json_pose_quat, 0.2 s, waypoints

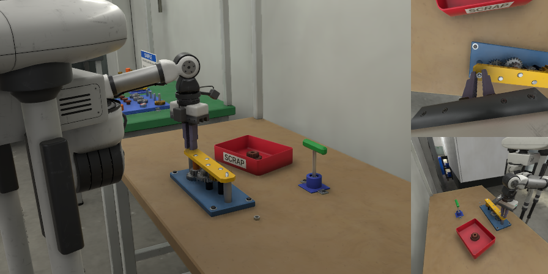R 640 235 918, -1 0 -100, 11 -99 0, 12. Base. Camera -105 -815 1340, 58 76 -30, 79 -62 -5
{"arm": {"position": [0.640, 0.235, 0.918], "rotation": [0.001, 0.998, 0.055, -0.004], "gripper": 0.012}, "base": [0.000, 0.000, 0.000]}

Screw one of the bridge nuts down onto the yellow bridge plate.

{"arm": {"rotation": [0.002, 0.999, 0.049, -0.002], "gripper": 0.022}}
